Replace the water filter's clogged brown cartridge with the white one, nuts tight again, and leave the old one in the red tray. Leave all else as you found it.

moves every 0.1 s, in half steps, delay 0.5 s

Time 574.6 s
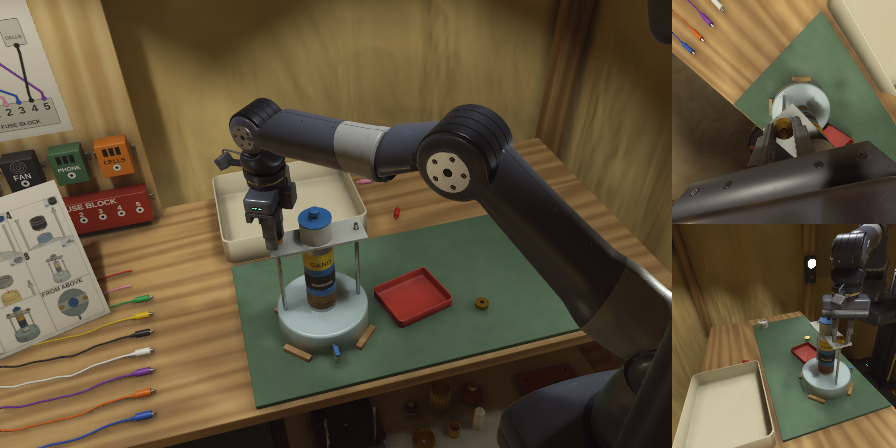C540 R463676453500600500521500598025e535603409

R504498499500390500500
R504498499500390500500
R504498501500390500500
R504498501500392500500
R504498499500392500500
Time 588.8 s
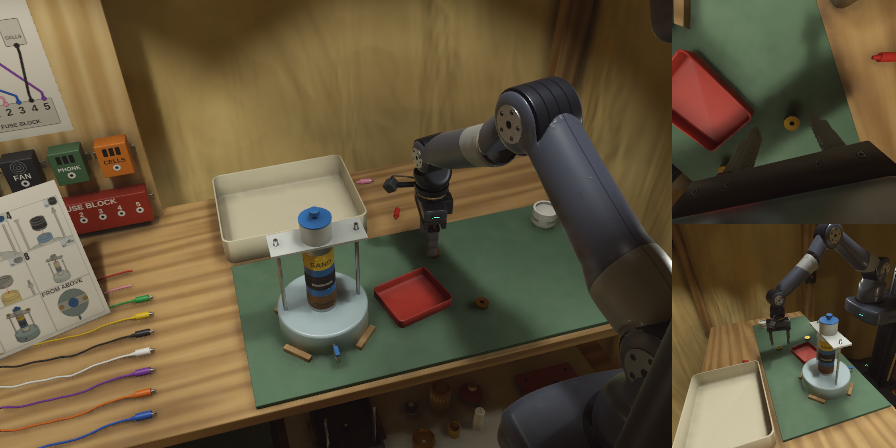C540 R536721501500600500492500600073e566611442

R452416463500496500500
R450416462500496500500
R449418460500496500500
R448422458500496500500
R446426457500494500500
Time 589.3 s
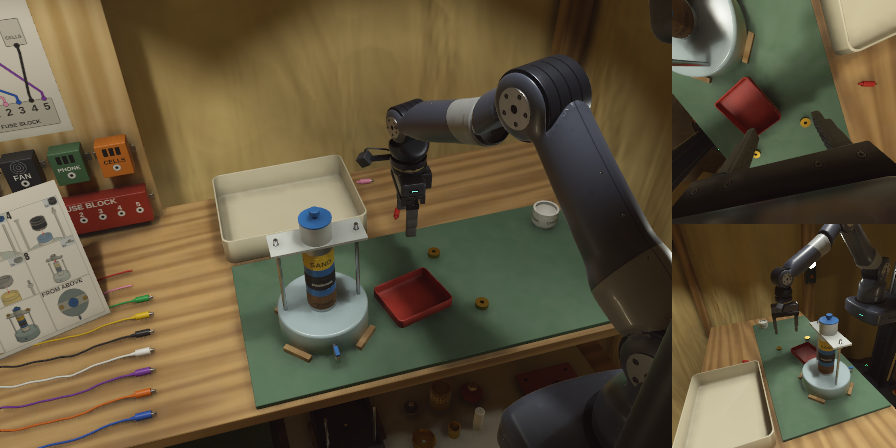C540 R524700492500600500489500599078e563598430

R443430454498494501500
R441434448499494503500
R440440444500494500500
R436450439500494500500
R438464438500494500500
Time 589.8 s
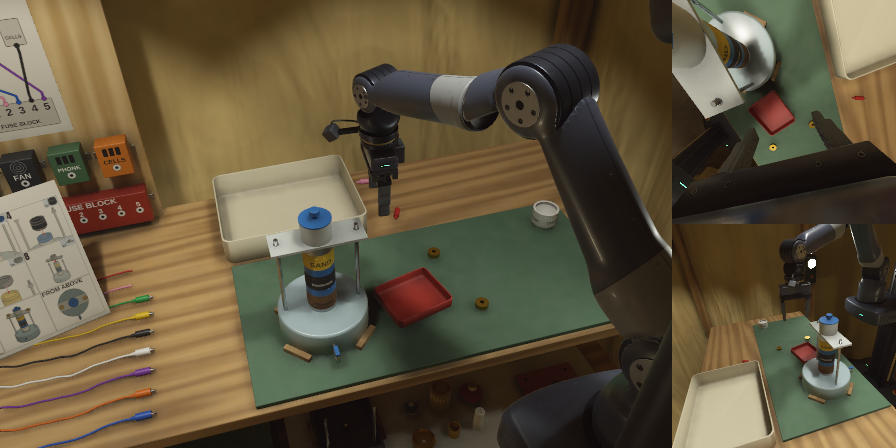C540 R508676481500600500484500599078e560589419

R450478445500494500500
R466490461
R485496480
R496498493
hold
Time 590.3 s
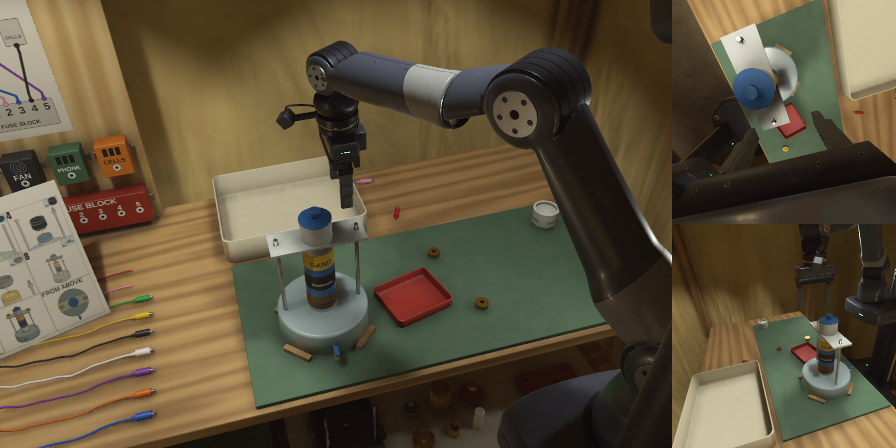C540 R493661467500600500479500598078e554587411

hold
R504526499
R504556499
R504578499
R504584499499498503500
R504570499
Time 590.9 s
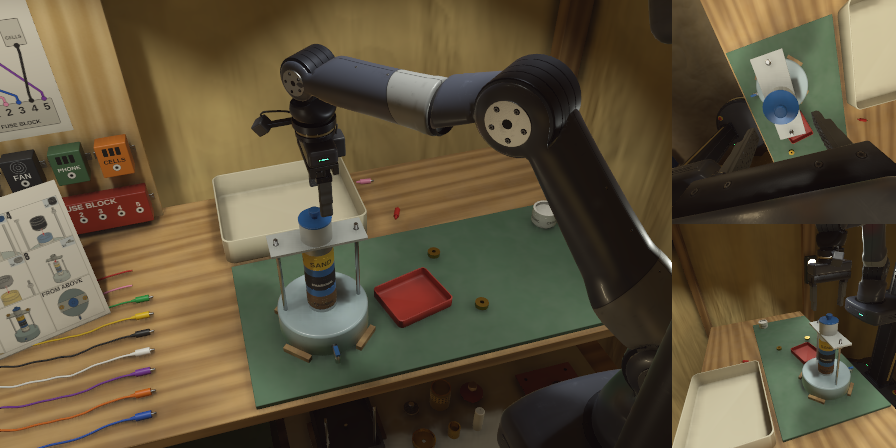C540 R484658459501600500476500597078e551587407

R504548499
R503522497
R503506497
hold
hold
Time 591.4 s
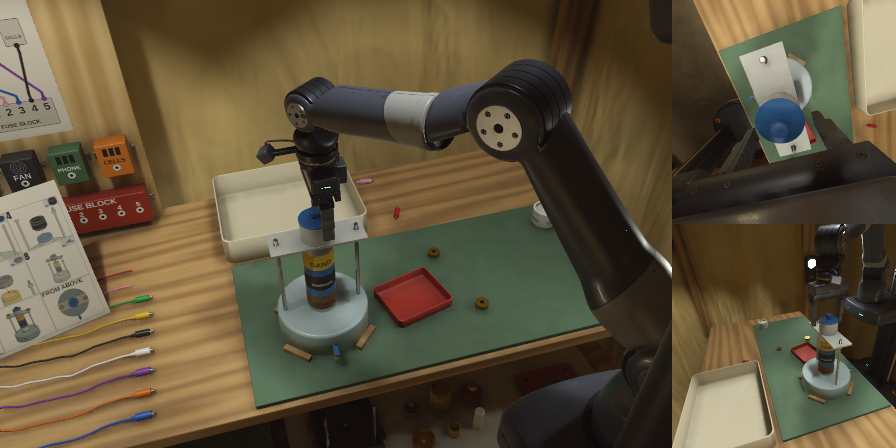C540 R484674458500600500476500597078e549590409

R502498499500500500472
hold
hold
hold
hold
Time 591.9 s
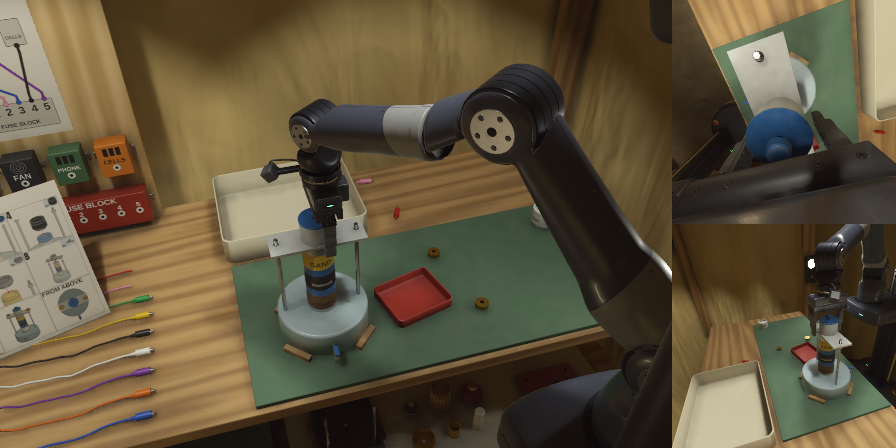C540 R484681458500600500476500597078e547591410

hold
hold
hold
R504482499
R504464501
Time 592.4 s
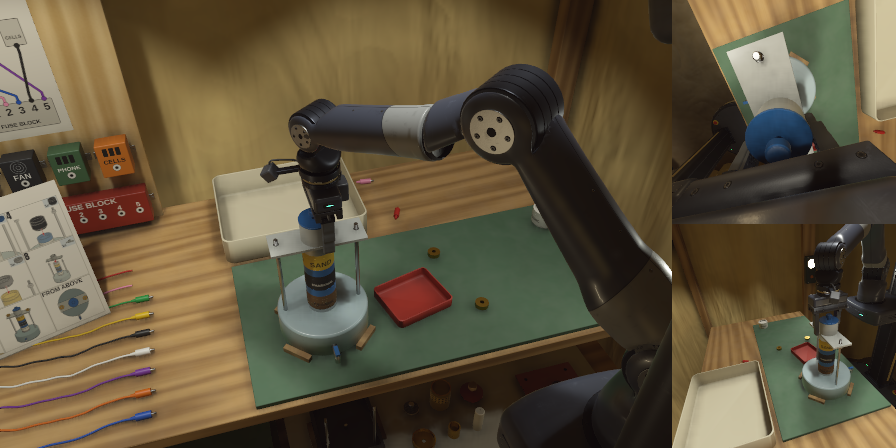C540 R484681458500600499476500597060e547591410

R508448506
R518444515
R538452538
R560464560
R574482570
R578502569
R581522560
R585538548502500499500
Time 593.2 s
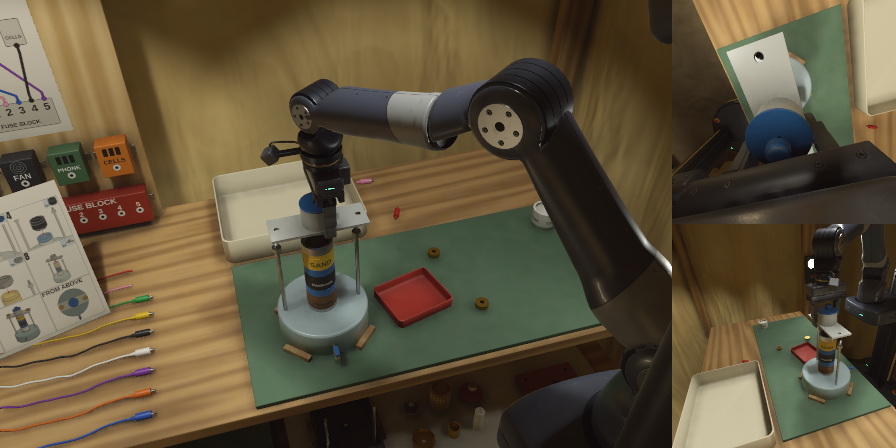C540 R485673459500600500476500597060e550589409

R586548537
R586552531
R583556523
R584560519
R583564517
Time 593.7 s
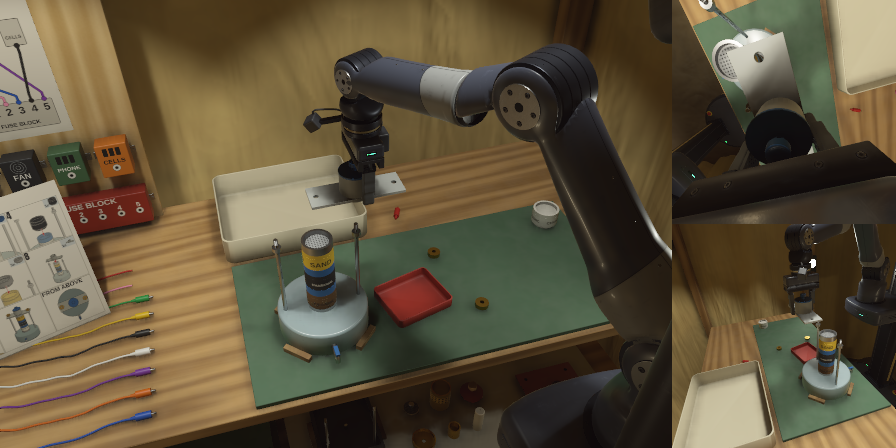C540 R505669478500600499476501597060e559588416

R580566514
R579566510
R579566510
R579568510
R579570510
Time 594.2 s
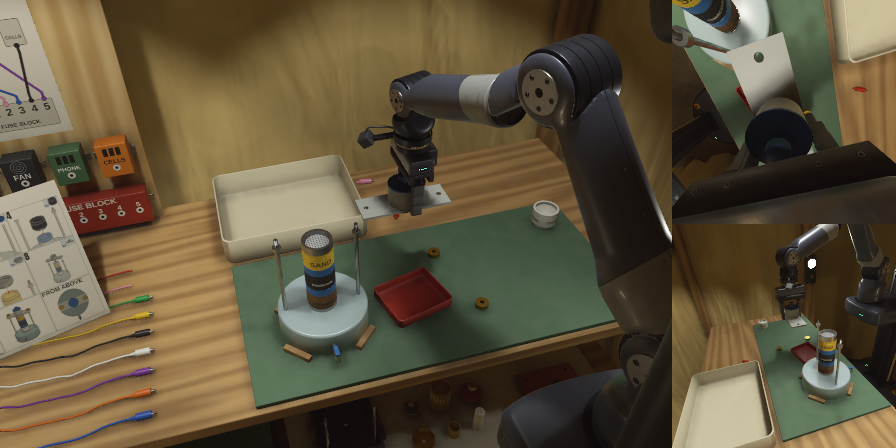C540 R525683486500600500476500597060e567587422

R576568509
R576570509
R575570509
R570568507
R554558503
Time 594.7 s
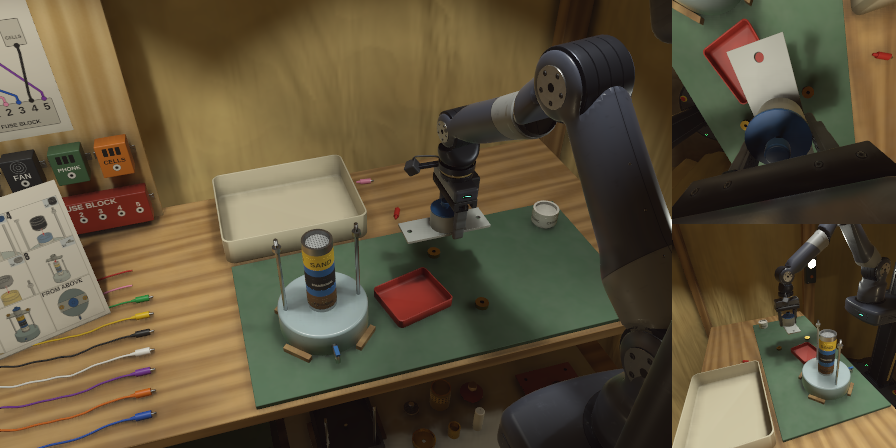C540 R549704490499600500475500597060e575591430

R535544503
R517522501
hold
hold
hold
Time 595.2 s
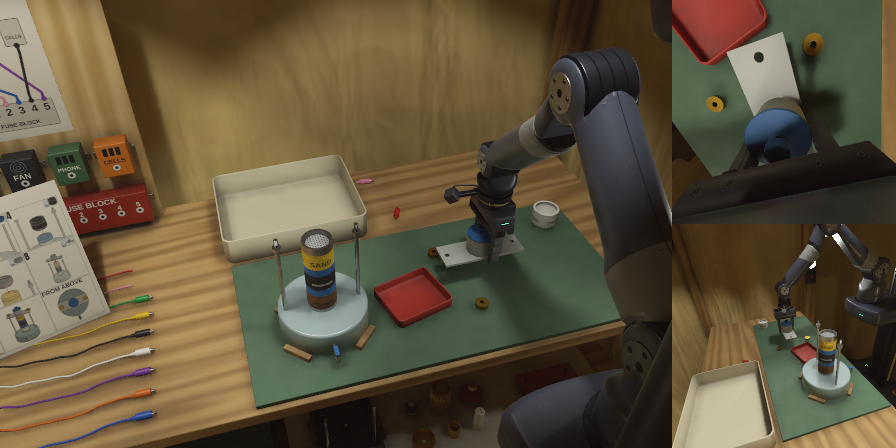C540 R569724493499600500475500597060e583601440

R500498500
hold
R499504498
R501514497
R502518499
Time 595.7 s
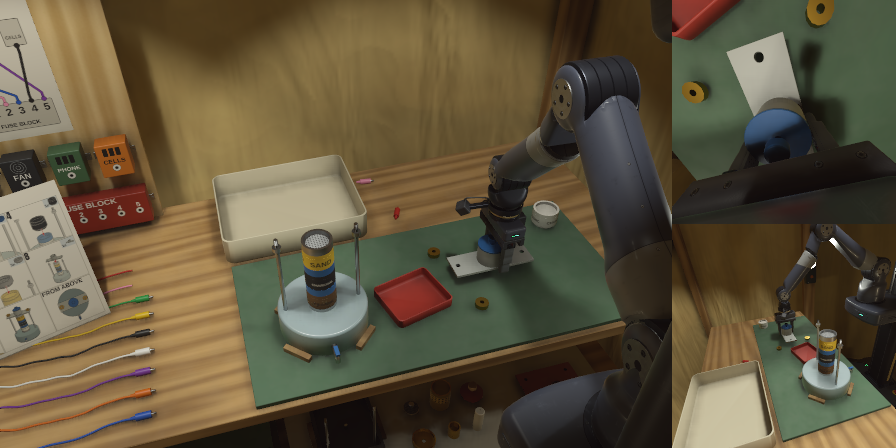C540 R574731494500600500476500597060e585604443

R502516499
R499510498
hold
hold
hold
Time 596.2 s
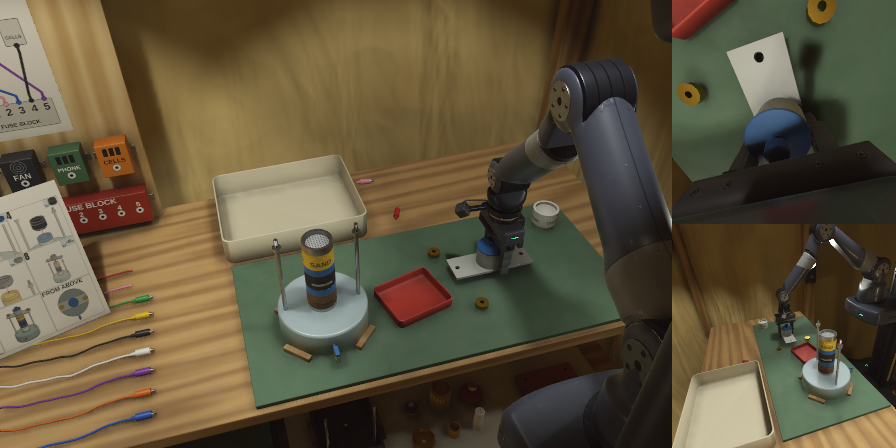C540 R574733494500600500476500597060e585606444

R502498499500500500516
hold
hold
hold
hold
hold
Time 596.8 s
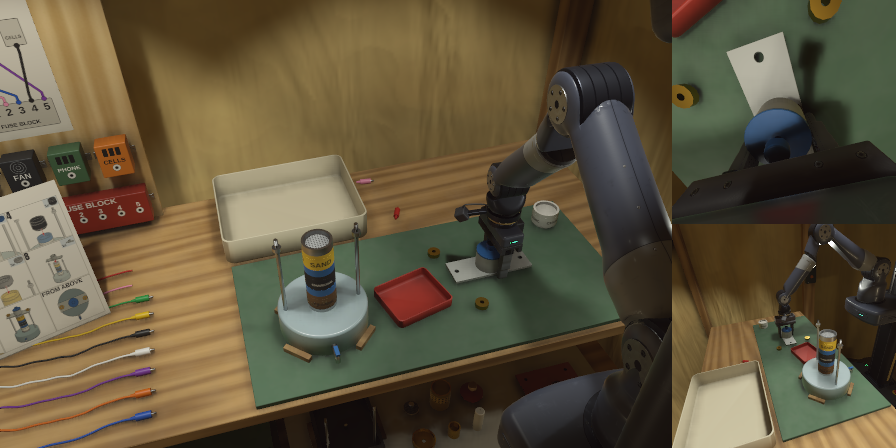C540 R574735494500600500476500597060e584607445

R501474497
R499446496
R494420496
R490404495
R482400491
R475400487
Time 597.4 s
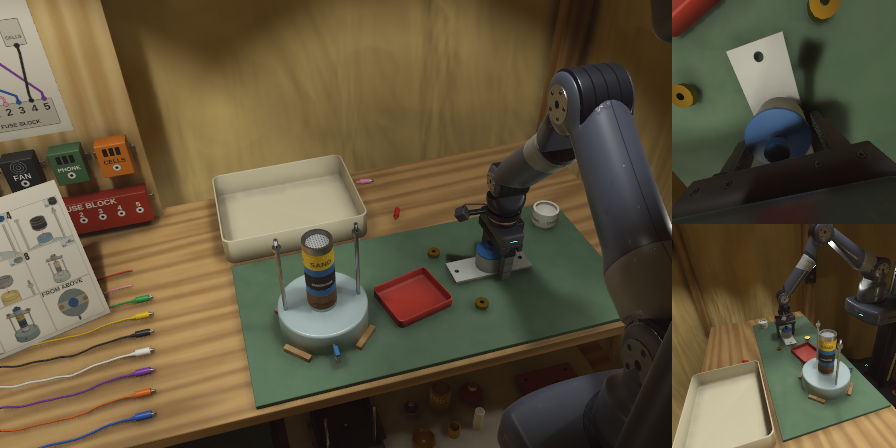C540 R574735494500600500476500597076e584607445

R465406484
R454410481500502500500
R444416476500508500500
R434424473500516500500
R427436469498520501500
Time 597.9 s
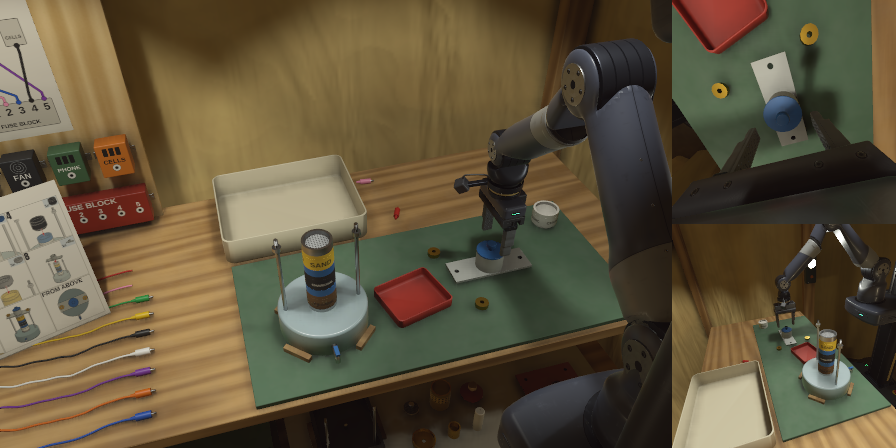C540 R571713493500600500476500597076e585594435

R422444467498520501500
R415452467500522500500
R410462464500522500500
R408472463498520501500
R408478463499518503500
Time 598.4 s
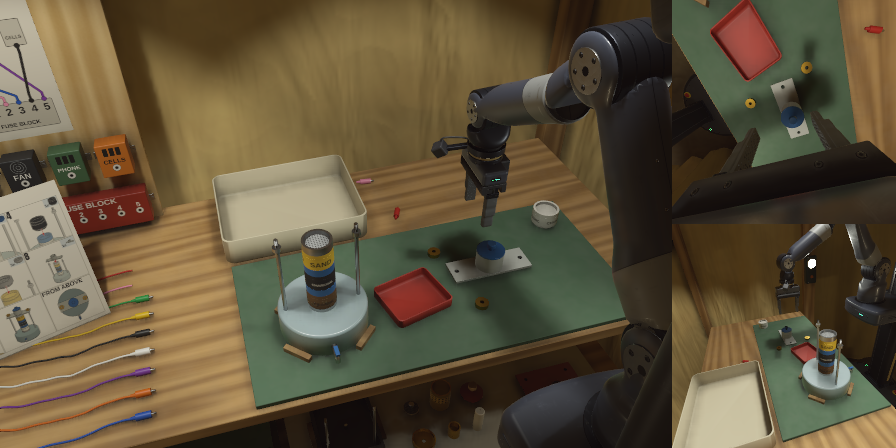C540 R557690488500600501482499598076e581582421

R406482464501514502500
R405484462500512500500
R405486462500512500500
R408490463501514502500
R405492462499516503500
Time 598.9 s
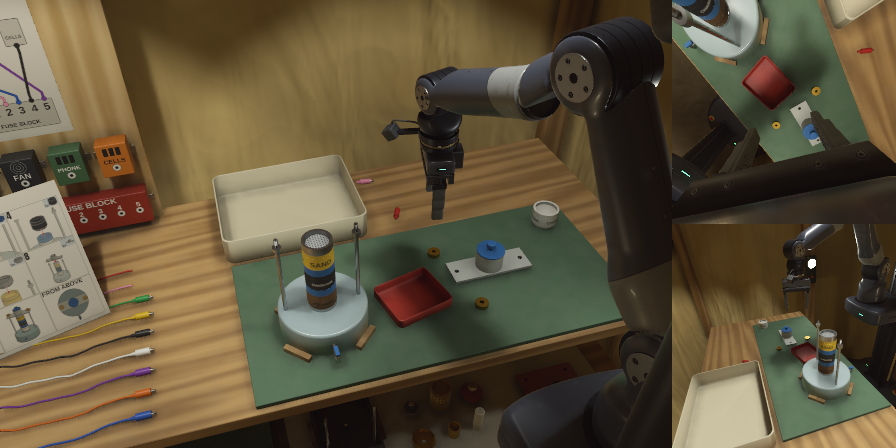C540 R536678479501600500500500600076e572580414

R405494462498516501500
R406500464500520500500
R413510465501524502500
R436524473501524502500
R465534482501522502500
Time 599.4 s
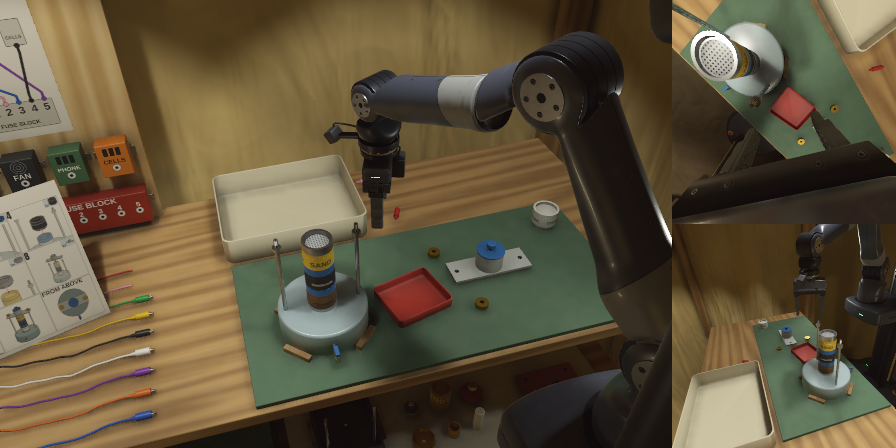C540 R507674468501600500515499599076e561583410

R485536494501514502500
R497532499
R504518499
hold
hold
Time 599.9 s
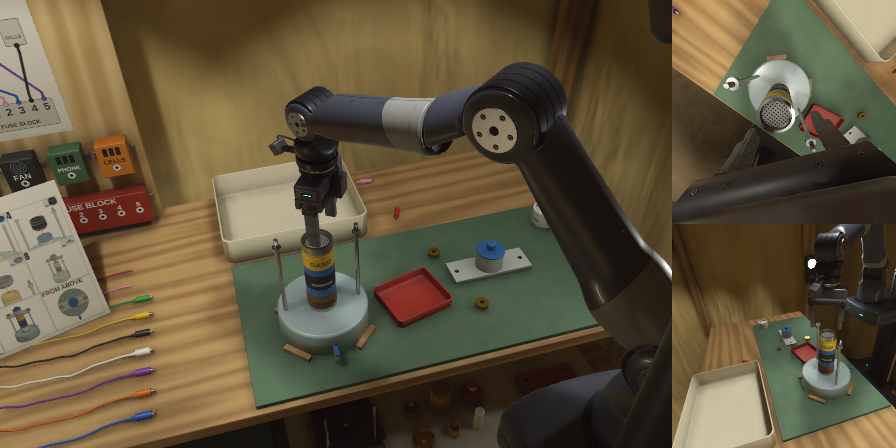C540 R483676458501600500535500594076e547591409

R502498499
R502498499500500500474
hold
hold
hold
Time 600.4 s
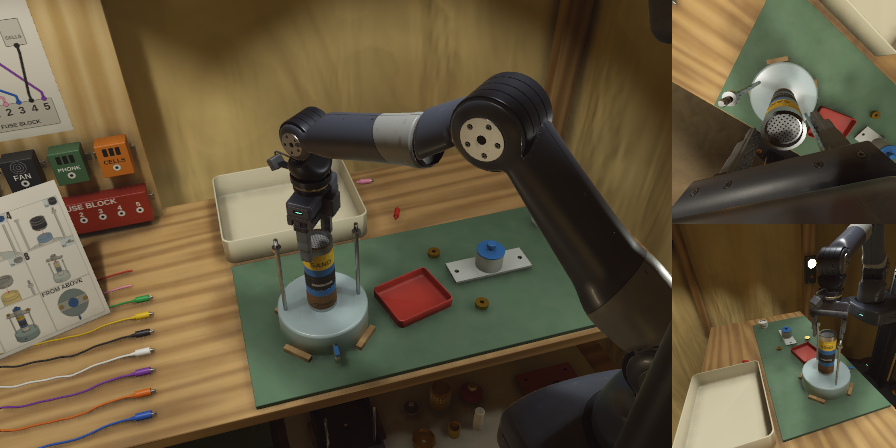C540 R481683458500600500541500591076e545594410

hold
hold
hold
R502498499498500501490
hold
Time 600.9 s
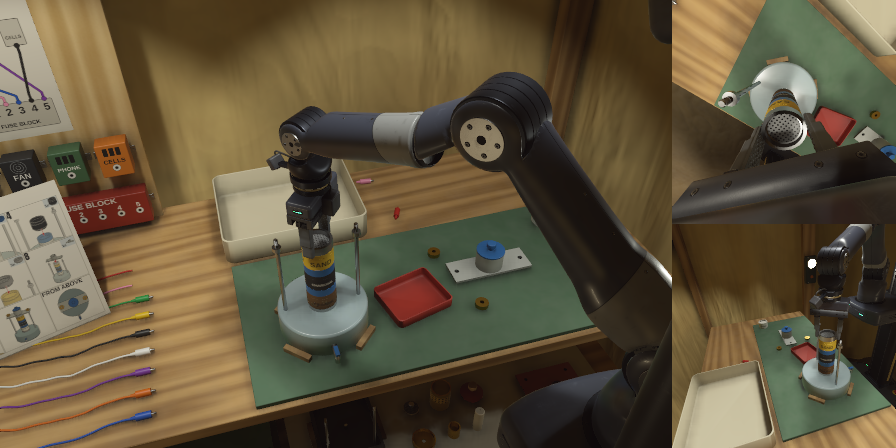C540 R481683458500600500541500591057e545594410

R504498499500500500500
hold
R501500497
hold
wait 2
R502480499
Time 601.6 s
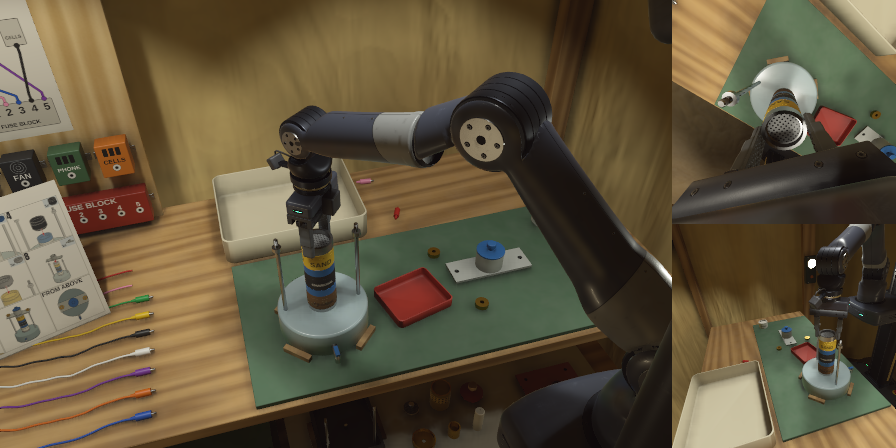C540 R481683458500600500541500591057e545594410

R504460505
R511448528
R521448552
R530472572
R538504582
R546536577
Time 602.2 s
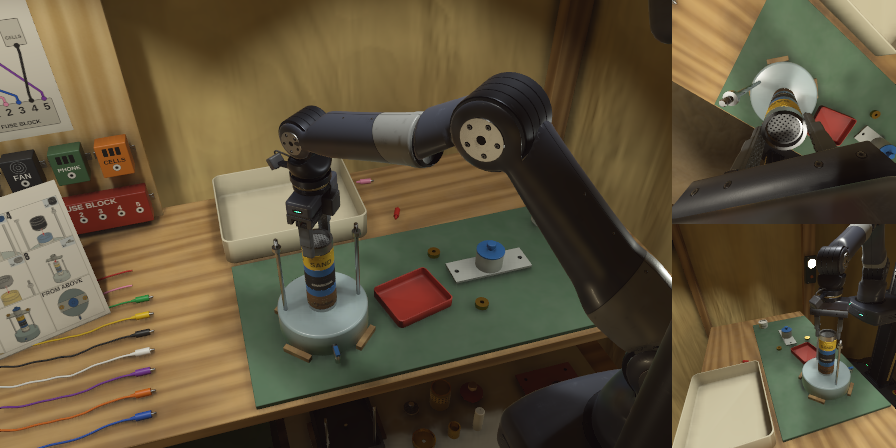C540 R481682458500600500541500591057e545594410

R553554565
R555564553
R555568547
R556570543
R557574540
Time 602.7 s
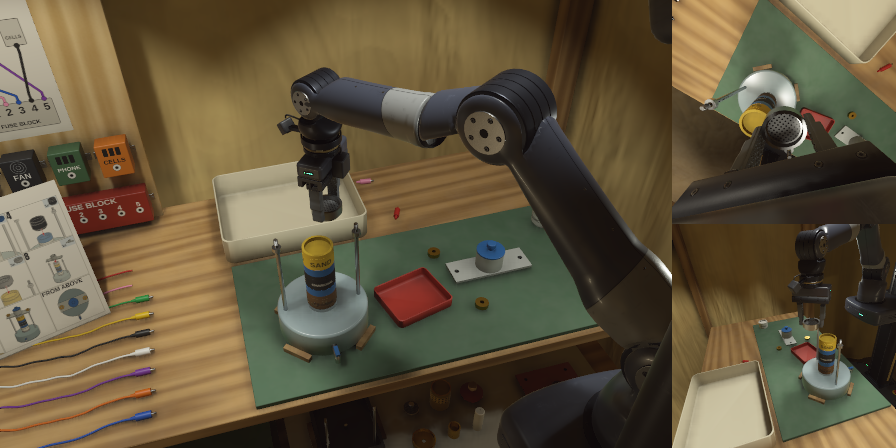C540 R485673470500600500541500591057e548596417

R554574537
R556576536
R556576536
R554576535
R550576532
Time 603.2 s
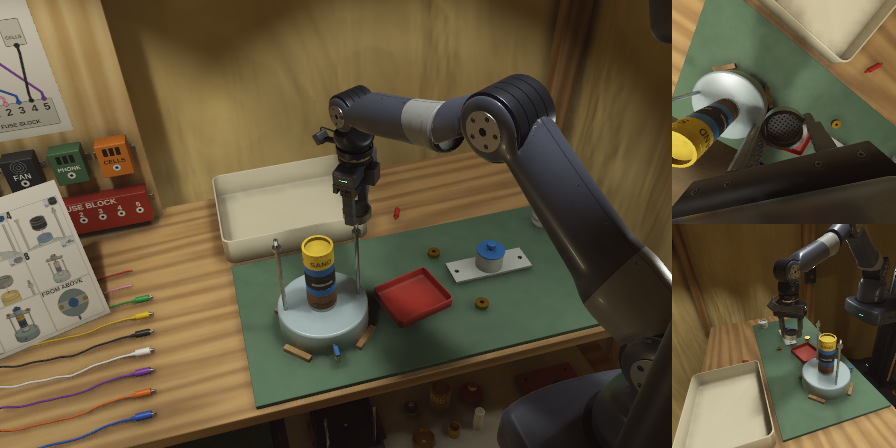C540 R501692488500600499540500591057e552603428

R548574531
R537562524
R523546513
R512524504
R504504501
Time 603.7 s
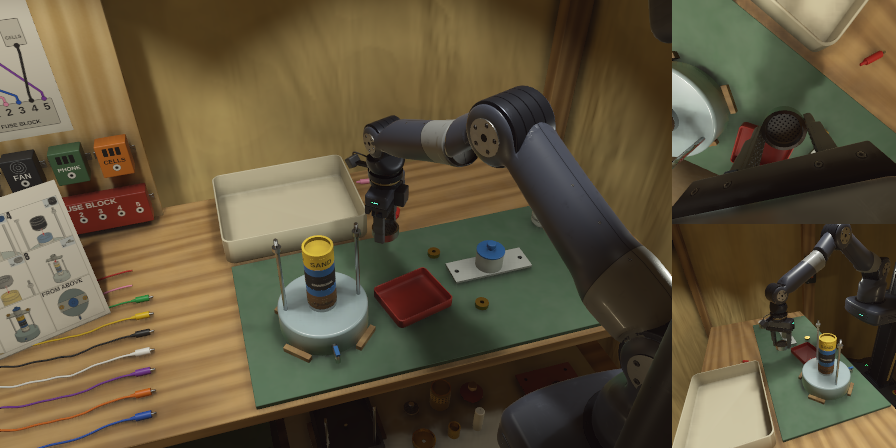C540 R515714499500600499541501591057e556613437

hold
hold
R502508499
R502518499
R501520497
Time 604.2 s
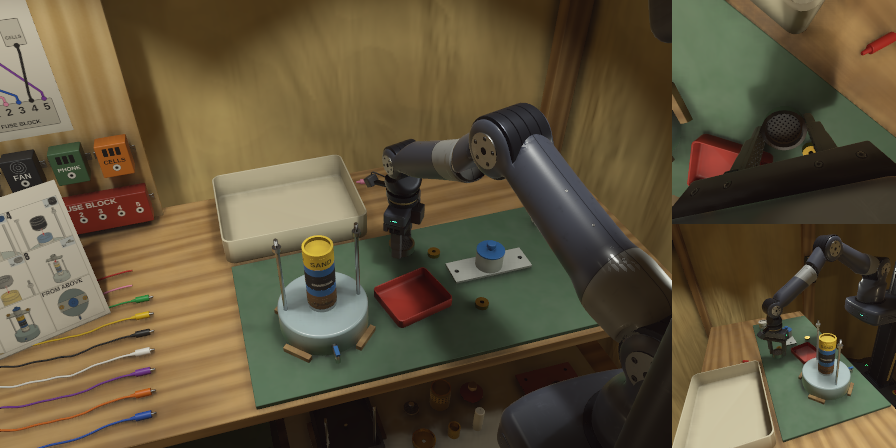C540 R523729505500600500541500591057e558622444

R499514498
R500506500
R502500499
hold
hold
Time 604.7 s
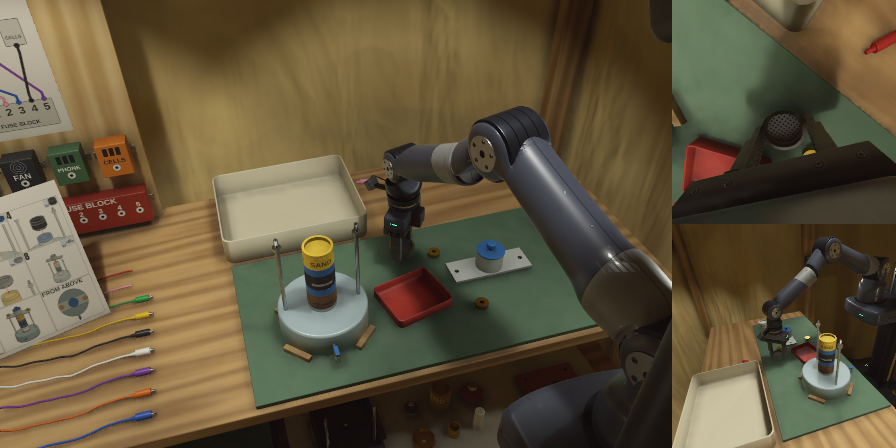C540 R523731505500600500541500591057e558624444

R502498499500500500518
hold
hold
hold
hold
hold
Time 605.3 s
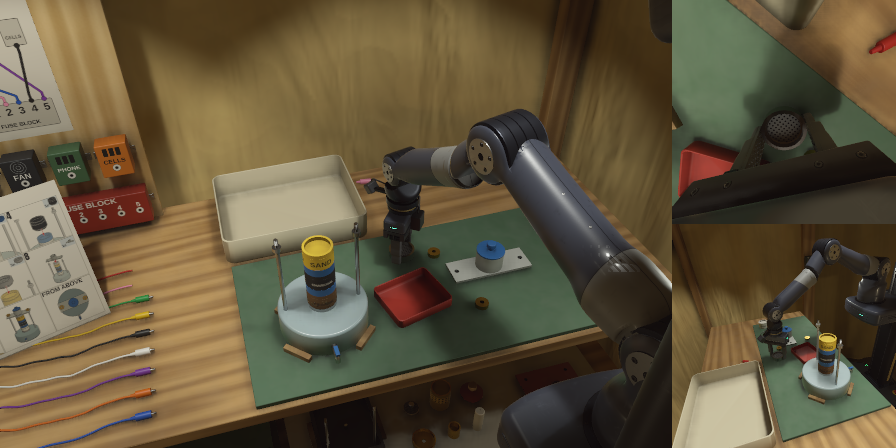C540 R523733505500600500541500591057e558625445

R501472497
R501440497
R496412495
R493398492
R487392487
R480392483
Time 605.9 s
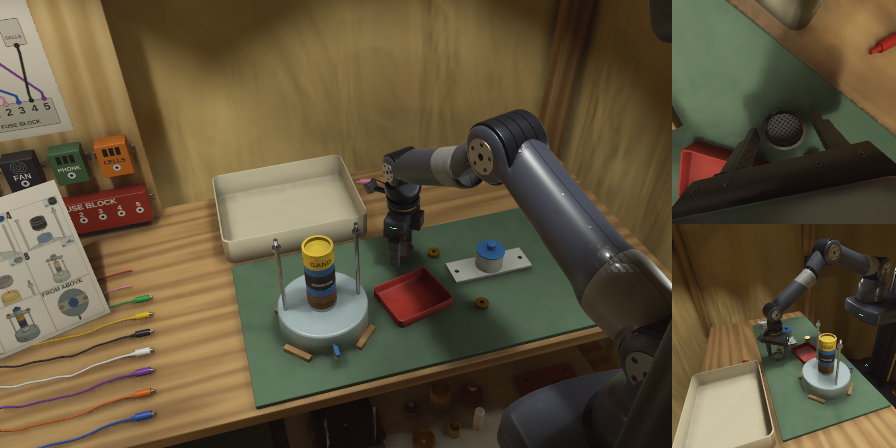C540 R523733505500600499541500591075e558625445

R469400476
R458406468
R444420457
R433434450
R426452442
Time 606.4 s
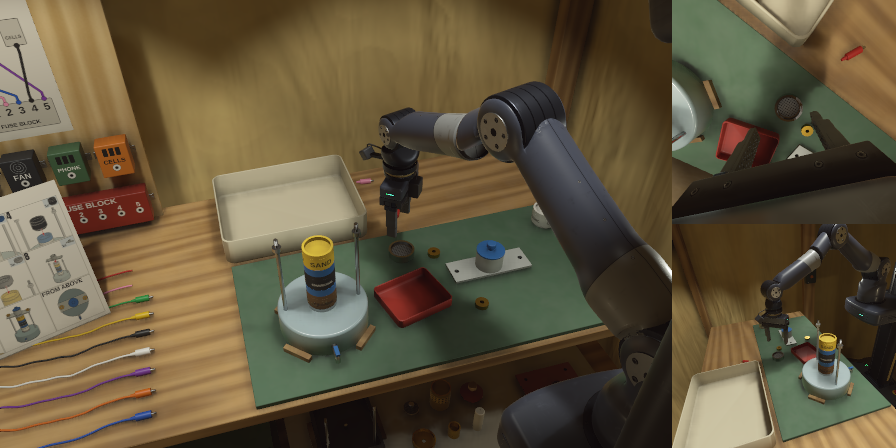C540 R521708503500600500541500591075e559611439

R420462436
R422470429
R427474425
R438478415
R450488407
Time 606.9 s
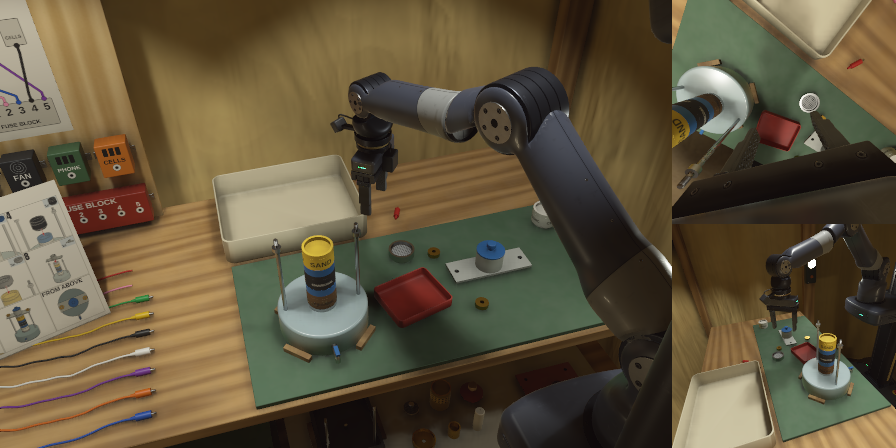C540 R506686492500600500541500591075e556601429

R464504409
R474518422
R486530452
R498536482
R503538497
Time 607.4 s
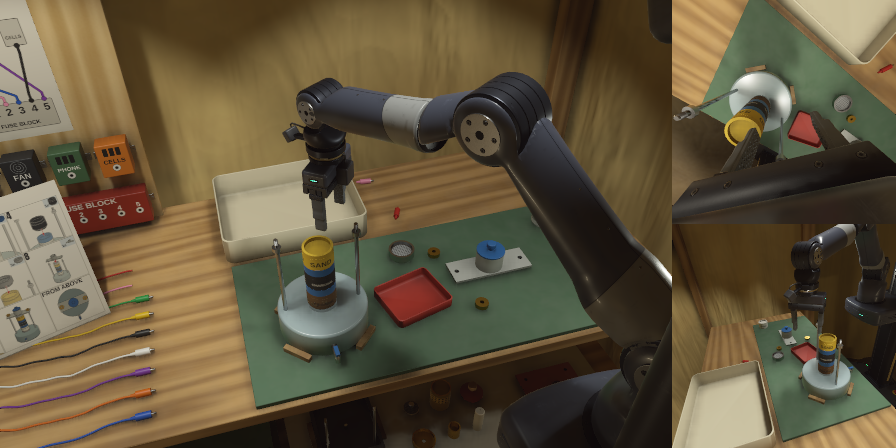C540 R486679471501600500541500591075e547598418

R503534501
R502518499
R504506499
hold
hold
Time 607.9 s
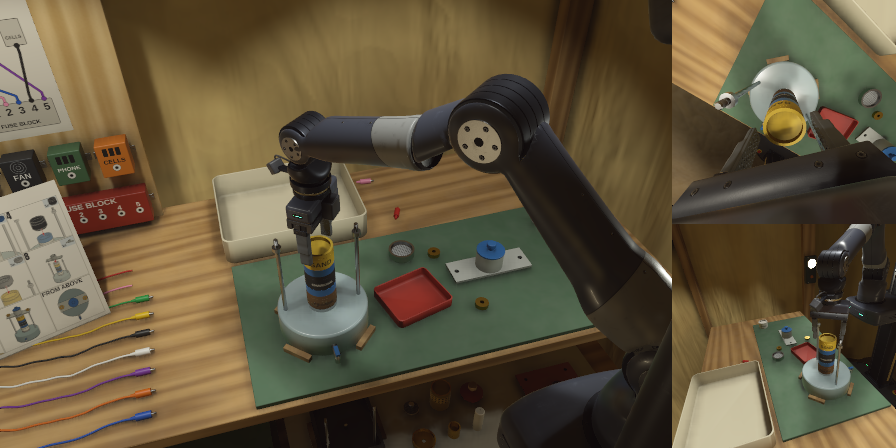C540 R481685457500600500541500591075e544594410

R502498499500500500474
hold
hold
hold
hold
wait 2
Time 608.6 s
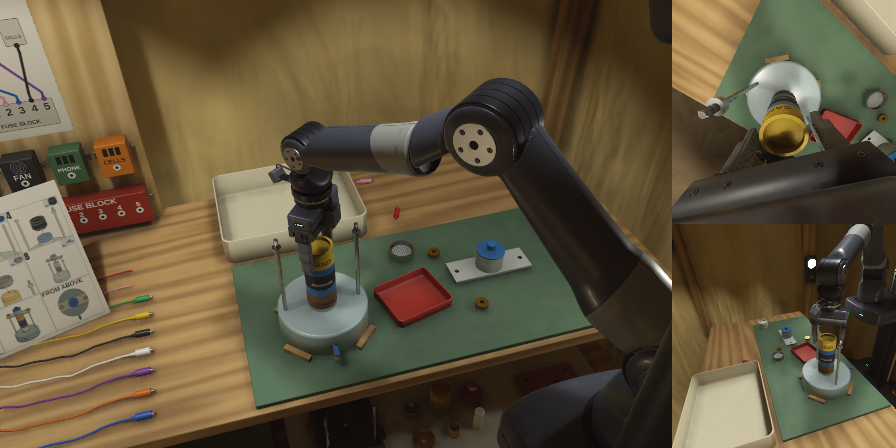C540 R481690458500600500541500591075e543596411

hold
hold
hold
R502480499
R503460503
R511446526
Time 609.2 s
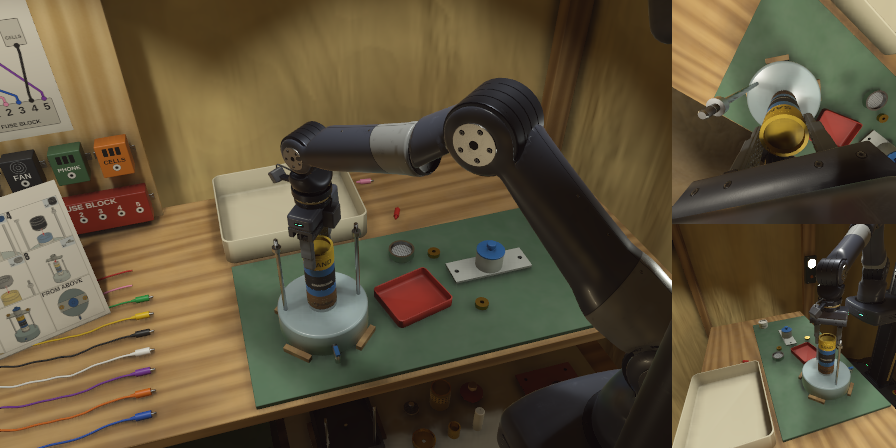C540 R481690458500600500541500591057e543596412

R519448553
R531470574
R540500584
R550526581
R559540571
R562548560
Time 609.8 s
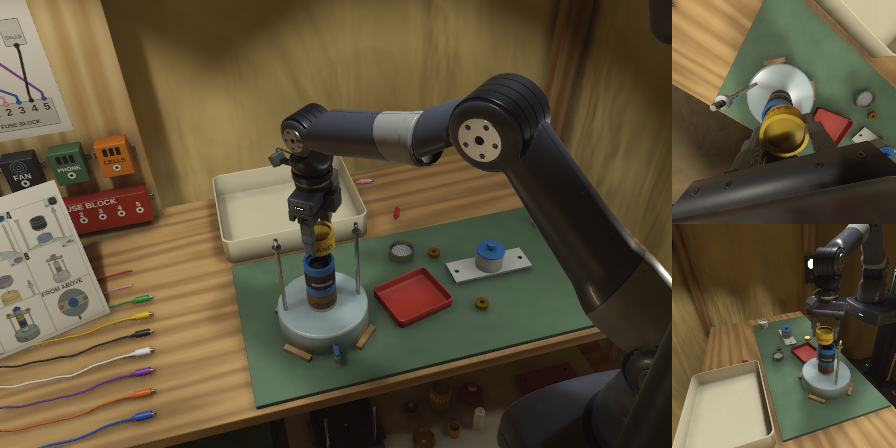C540 R482682462500600500541500591057e545595412

R564554553
R566558548
R567562545
R565562544
R564562542
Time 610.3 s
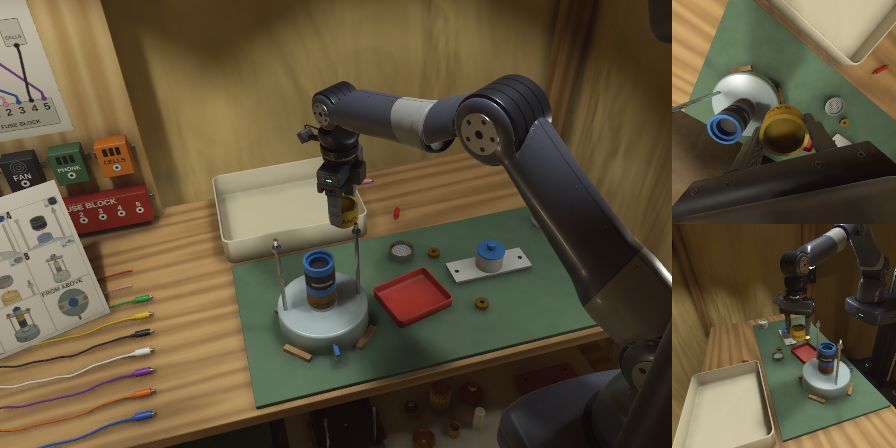C540 R494686483500600499541501591057e549601423

R564562542
R559564539
R543556528
R529542518
R515520508
